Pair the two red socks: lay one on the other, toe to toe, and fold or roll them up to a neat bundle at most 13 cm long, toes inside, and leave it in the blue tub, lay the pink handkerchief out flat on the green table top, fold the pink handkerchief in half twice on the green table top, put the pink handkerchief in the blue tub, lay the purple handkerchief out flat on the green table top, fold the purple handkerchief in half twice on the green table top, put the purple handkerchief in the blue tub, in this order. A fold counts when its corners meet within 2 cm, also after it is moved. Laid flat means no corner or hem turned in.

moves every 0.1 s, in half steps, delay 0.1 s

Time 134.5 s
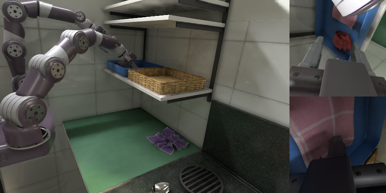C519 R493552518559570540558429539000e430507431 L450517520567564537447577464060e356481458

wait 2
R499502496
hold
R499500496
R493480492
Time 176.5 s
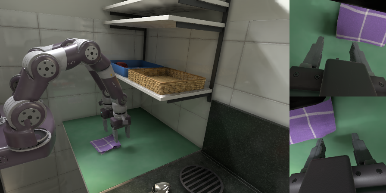C519 R477630448507600504583492555058e445515417 L461629472509600498417507444058e414516467

L500496498
hold
hold
hold
R463508484501500504489 L471508475499500504490
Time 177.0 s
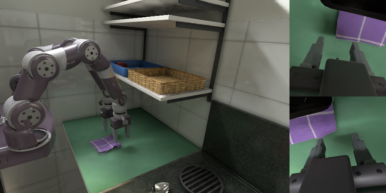C519 R477630448507600504583492555058e445515417 L461628472509600498417507444058e414516467

R430520466500500510478 L445520451499500506479
R413526458499498512500 L431524440496500507500
R415526460500498510500 L435526442496500507500
R439532472500500508500 L454532459497500505500
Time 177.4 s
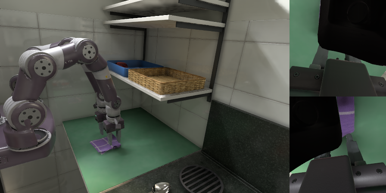C519 R463634441500600504583498556036e442514416 L450633462505600497417502444037e413516461

R469538485 L474536478499500504500
R489532495 L489530493
R496518499500500502497 L498520500500500502497
R502508498 L504508501
